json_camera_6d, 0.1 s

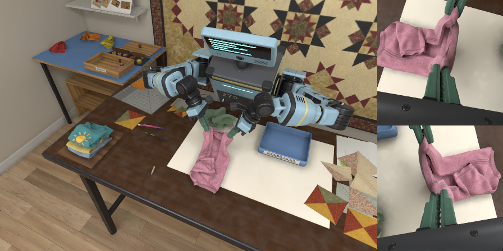R 81 10 1086, 42 84 35, -42 52 -74, 4. L 180 39 1057, -48 57 67, 37 -56 74, 3. Base. Camera 900, -1 -74 -68
{"right": {"position": [0.081, 0.010, 1.086], "rotation": [0.802, -0.168, -0.573, -0.420, 0.522, -0.742], "gripper": 0.004}, "left": {"position": [0.180, 0.039, 1.057], "rotation": [-0.794, -0.605, -0.062, 0.369, -0.560, 0.742], "gripper": 0.003}, "base": [0.000, 0.000, 0.000]}

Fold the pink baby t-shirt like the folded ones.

{"right": {"position": [0.079, 0.013, 1.083], "rotation": [0.798, -0.166, -0.579, -0.413, 0.548, -0.727], "gripper": 0.000}, "left": {"position": [0.178, 0.042, 1.054], "rotation": [-0.797, -0.600, -0.071, 0.373, -0.581, 0.724], "gripper": 0.000}, "base": [0.000, 0.000, 0.000]}
